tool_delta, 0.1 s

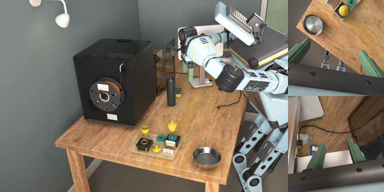R 277 861 2183, -12 79 60, -98 0 -19, 49. L 183 634 1425, 0 100 0, -12 0 99, 110. Base. Camera 1082, -3 46 89, 100 7 0

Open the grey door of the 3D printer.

R525482511501495501533 L500500500 B500500500
